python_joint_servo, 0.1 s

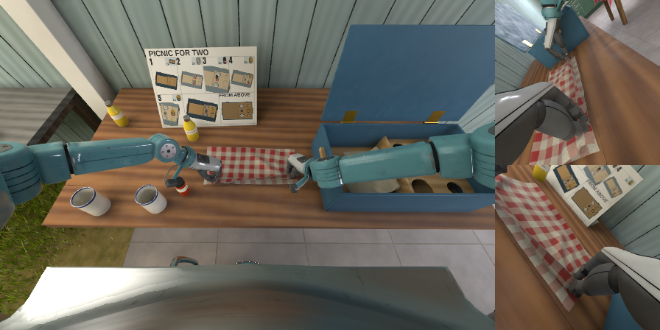R joints 77 39 -121 103 15 -46 95, 451 -162 26, 0 0 -100, 97 25 0, 0, tips 15 48 124, 23 54 127, 3 47 125. L joints 66 39 -99 86 93 -30 -39, 440 122 27, 0 0 -100, -26 97 0, 0, tips 17 -40 124, 22 -53 126, 5 -39 121. Torso joints 384. Base. Head 0 57. Camera 113 0 627, 54 0 -84, 0 -100 0
right.servo_j([1.341, 0.674, -2.118, 1.796, 0.256, -0.805, 1.653])
right.gripper.move(0.000)
right.move_thumb(0.015, 0.048, 0.124)
right.move_index(0.023, 0.054, 0.127)
right.move_middle(0.003, 0.047, 0.125)
left.servo_j([1.149, 0.679, -1.734, 1.501, 1.625, -0.521, -0.681])
left.gripper.move(0.000)
left.move_thumb(0.017, -0.040, 0.124)
left.move_index(0.022, -0.053, 0.126)
left.move_middle(0.005, -0.039, 0.121)
torso.move(0.384)
base.move(0.000, 0.000, 0.000)
head.move(-0.001, 1.001)

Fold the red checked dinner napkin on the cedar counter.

right.servo_j([1.341, 0.677, -2.116, 1.802, 0.250, -0.810, 1.655])
right.gripper.move(0.029)
right.move_thumb(0.016, 0.021, 0.125)
right.move_index(0.022, 0.075, 0.126)
right.move_middle(0.003, 0.075, 0.127)
left.servo_j([1.152, 0.680, -1.735, 1.505, 1.622, -0.523, -0.676])
left.gripper.move(0.030)
left.move_thumb(0.015, -0.019, 0.125)
left.move_index(0.021, -0.074, 0.126)
left.move_middle(0.004, -0.077, 0.127)
head.move(-0.003, 0.998)
